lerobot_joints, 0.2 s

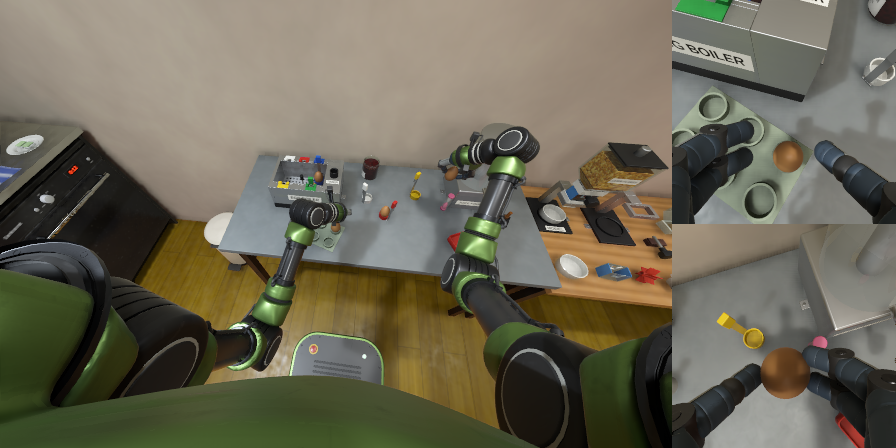R joints 16 35 91 43 -100 94, 715 -327 240, 43 -9 -90, -20 -98 0, 30, tips 0 -24 145, 12 22 146, -12 24 147. L joints -15 1 118 24 -74 106, 567 76 129, 55 10 -83, 18 -98 0, 46, tips 0 32 145, 12 -31 146, -12 -31 146. Torso joints 617. Base. Camera 102 4 808, 52 7 -85, 12 -99 0
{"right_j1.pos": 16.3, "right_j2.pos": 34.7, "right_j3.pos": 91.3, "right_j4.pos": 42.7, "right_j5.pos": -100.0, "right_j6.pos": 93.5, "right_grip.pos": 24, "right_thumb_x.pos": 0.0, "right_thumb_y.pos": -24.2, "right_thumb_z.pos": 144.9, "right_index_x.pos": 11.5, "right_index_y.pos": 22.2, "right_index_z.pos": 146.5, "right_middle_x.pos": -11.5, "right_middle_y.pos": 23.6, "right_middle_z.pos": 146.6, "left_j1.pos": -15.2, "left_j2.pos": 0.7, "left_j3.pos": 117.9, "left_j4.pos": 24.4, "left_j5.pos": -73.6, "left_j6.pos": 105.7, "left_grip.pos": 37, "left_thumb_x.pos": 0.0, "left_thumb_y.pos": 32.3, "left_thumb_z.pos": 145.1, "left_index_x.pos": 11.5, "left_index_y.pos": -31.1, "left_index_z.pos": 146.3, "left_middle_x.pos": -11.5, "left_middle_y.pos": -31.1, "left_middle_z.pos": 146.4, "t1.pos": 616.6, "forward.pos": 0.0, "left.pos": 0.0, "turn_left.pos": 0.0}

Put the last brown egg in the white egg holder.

{"right_j1.pos": 16.2, "right_j2.pos": 34.7, "right_j3.pos": 91.4, "right_j4.pos": 42.6, "right_j5.pos": -100.0, "right_j6.pos": 93.7, "right_grip.pos": 12, "right_thumb_x.pos": 0.0, "right_thumb_y.pos": -14.5, "right_thumb_z.pos": 142.0, "right_index_x.pos": 11.5, "right_index_y.pos": 14.3, "right_index_z.pos": 144.4, "right_middle_x.pos": -11.5, "right_middle_y.pos": 13.8, "right_middle_z.pos": 143.7, "left_j1.pos": -15.0, "left_j2.pos": 0.6, "left_j3.pos": 117.9, "left_j4.pos": 24.6, "left_j5.pos": -73.6, "left_j6.pos": 105.6, "left_grip.pos": 37, "left_thumb_x.pos": 0.0, "left_thumb_y.pos": 32.4, "left_thumb_z.pos": 145.1, "left_index_x.pos": 11.5, "left_index_y.pos": -31.3, "left_index_z.pos": 146.3, "left_middle_x.pos": -11.5, "left_middle_y.pos": -31.3, "left_middle_z.pos": 146.4, "t1.pos": 616.6, "forward.pos": -0.6, "left.pos": -7.2, "turn_left.pos": 0.0}
